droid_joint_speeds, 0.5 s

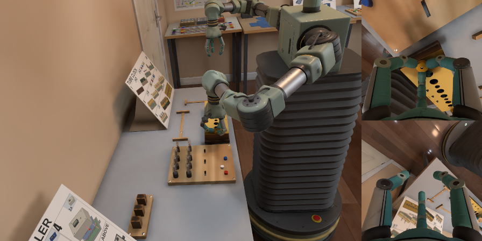R joints 95 75 -86 116 -126 121 80, 394 -405 200, 0 0 -100, -17 99 0, 59, tips 0 -39 152, 32 18 151, -31 18 152. L joints 72 45 -84 119 -140 109 38, 418 195 54, 0 0 -100, 100 -1 0, 19, tips 0 18 131, 16 -9 131, -15 -8 131. Torso joints 361. Base. Camera 441 1134 732, 11 -83 -54, -99 -6 -11

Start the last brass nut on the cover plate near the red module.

[0.00, 0.00, 0.00, 0.00, 0.00, 0.00, 0.00, 0.00, 0.000, -0.047, -0.012, 0.047, 0.029, -0.012, -0.050, 0.029, -0.012, 0.00, 0.00, 0.00, 0.00, 0.00, 0.00, 0.00, 0.96, 0.000, 0.000, 0.000, 0.000, 0.000, 0.000, 0.000, 0.000, 0.000, 0.000, 0.000, 0.000, 0.000]
